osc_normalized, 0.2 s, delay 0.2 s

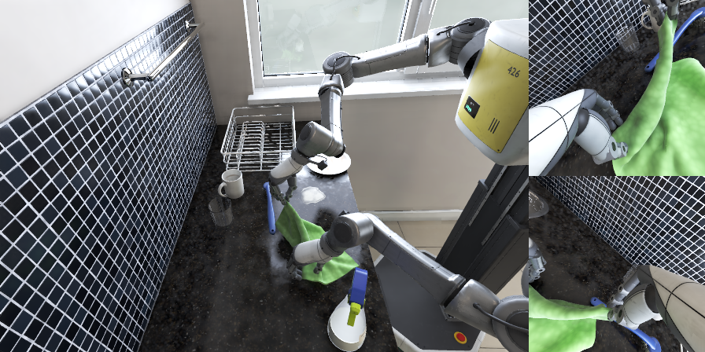R 666 39 982, -1 5 -100, 97 24 0, 0, tips 17 40 135, 26 54 136, 6 54 137, -11 51 132. L 599 242 887, -5 1 -100, -100 7 5, 32, tips 15 -27 134, 25 -74 135, 7 -75 135, -11 -75 131. Camera 650 690 1633, 9 -76 -64, -100 -5 -8

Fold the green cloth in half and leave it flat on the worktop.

[0.000, 0.000, 0.000, 0.000, 0.000, 0.000, 1.00, 0.000, 0.000, 0.000, 0.000, 0.000, 0.000, 0.000, 0.000, 0.000, 0.000, 0.000, 0.000, 0.001, 0.005, -0.001, 0.000, 0.000, 0.000, 0.39, 0.000, 0.000, 0.000, 0.000, 0.000, 0.000, 0.000, 0.000, 0.000, 0.000, 0.000, 0.000]
